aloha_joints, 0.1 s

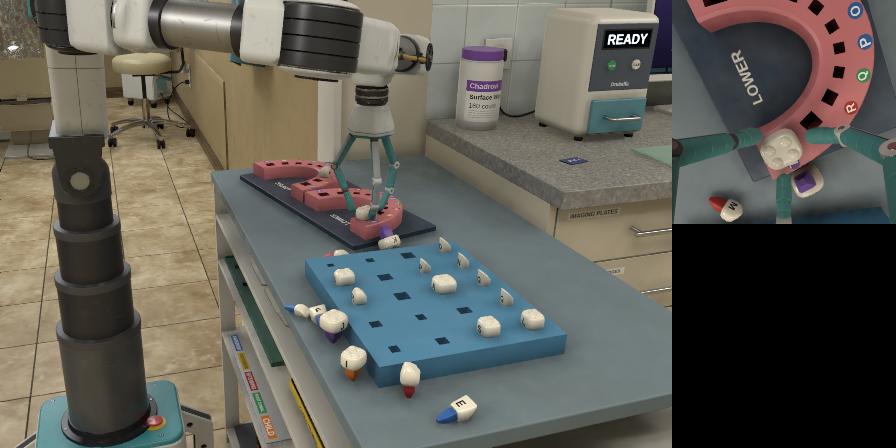R joints 90 45 -99 97 -93 80 -89, 516 -157 62, 0 0 -100, 78 -62 0, 48, tips 0 -30 200, 26 15 199, -27 15 200. Torso joints 364. Base. Camera 66 -1328 527, 29 88 -37, 95 -31 2
[1.576, 0.780, -1.736, 1.688, -1.618, 1.392, -1.559, 0.27, 0.000, -0.030, 0.200, 0.026, 0.015, 0.199, -0.027, 0.015, 0.200, 0.364, 0.000, 0.000, 0.000]

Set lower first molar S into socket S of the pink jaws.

[1.607, 0.858, -1.718, 1.700, -1.591, 1.428, -1.482, 0.28, 0.000, -0.030, 0.200, 0.026, 0.015, 0.199, -0.027, 0.015, 0.200, 0.365, 0.000, 0.000, 0.000]
